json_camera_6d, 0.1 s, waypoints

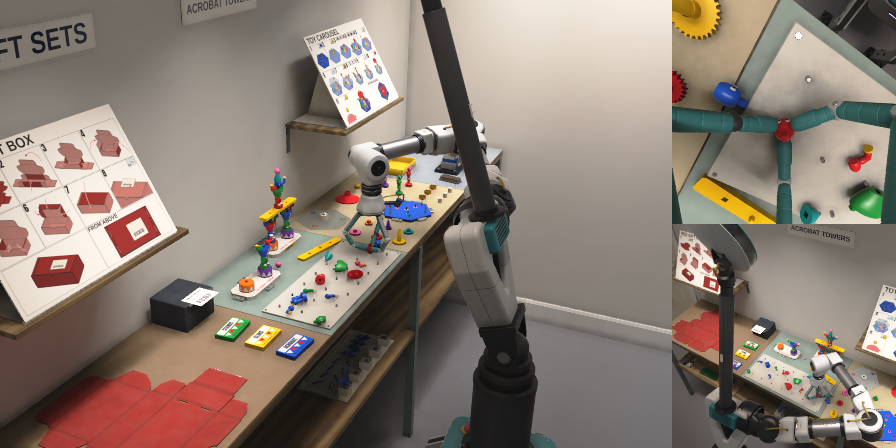R 102 96 2294, 0 91 41, -40 37 -84, 15, tips 0 -13 167, 13 7 167, -12 8 167. Camera 1002, 0 -91 -40
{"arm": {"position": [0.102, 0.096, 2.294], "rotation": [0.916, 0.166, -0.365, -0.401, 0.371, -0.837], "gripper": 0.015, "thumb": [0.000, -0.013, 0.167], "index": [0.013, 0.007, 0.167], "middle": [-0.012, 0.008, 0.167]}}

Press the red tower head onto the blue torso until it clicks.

{"arm": {"position": [0.097, 0.082, 2.285], "rotation": [0.918, 0.165, -0.360, -0.396, 0.372, -0.839], "gripper": 0.001, "thumb": [0.000, -0.010, 0.165], "index": [0.009, 0.005, 0.165], "middle": [-0.008, 0.005, 0.165]}}
